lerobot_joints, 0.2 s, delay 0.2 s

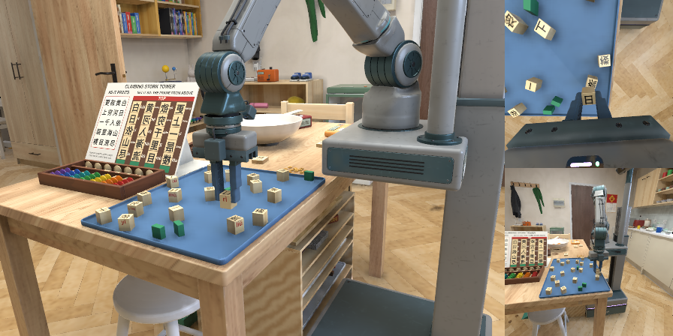R joints -62 43 12 98 -14 40 -15, 242 509 85, 1 1 -100, -100 -10 -1, 23. Torso joints 496. Base. Camera -158 1058 334, 51 -81 -28, -85 -52 -5
{"j1.pos": -61.5, "j2.pos": 43.0, "j3.pos": 12.4, "j4.pos": 97.5, "j5.pos": -13.6, "j6.pos": 40.3, "j7.pos": -14.6, "grip.pos": 21, "t1.pos": 496.0, "forward.pos": 0.0, "left.pos": 0.0, "turn_left.pos": 0.0}

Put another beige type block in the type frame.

{"j1.pos": -49.7, "j2.pos": 35.0, "j3.pos": 13.0, "j4.pos": 114.4, "j5.pos": -14.7, "j6.pos": 31.3, "j7.pos": -23.3, "grip.pos": 12, "t1.pos": 496.0, "forward.pos": 0.0, "left.pos": 0.0, "turn_left.pos": 0.0}
